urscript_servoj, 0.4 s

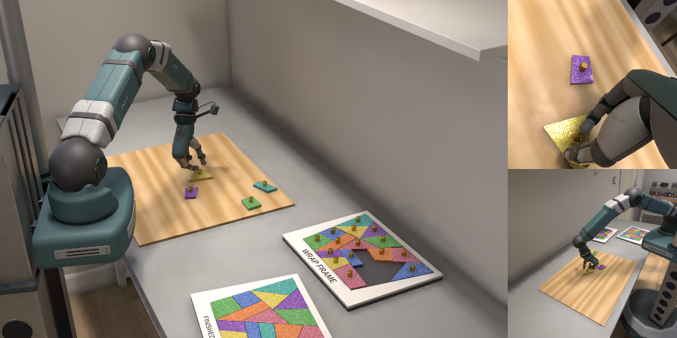R joints -67 60 70 70 -156, 300 499 42, 32 14 -94, -64 -70 -32, 14, tips 18 13 126, 19 43 118, 5 40 64. Torso joints 628. Base. Camera 302 -1335 985, 8 88 -46, 99 -11 -4
servoj([-1.1725, 1.0435, 1.2229, 1.2182, -2.7268])
rq_move(219)
set_thumb([0.018, 0.013, 0.126])
set_index([0.019, 0.043, 0.118])
set_middle([0.005, 0.040, 0.064])
set_torso([0.628])
set_base([0.000, 0.000, 0.0000])

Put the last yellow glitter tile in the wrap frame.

servoj([-1.1728, 1.0566, 1.2222, 1.2047, -2.7247])
rq_move(218)
set_base([0.000, 0.000, 0.0002])
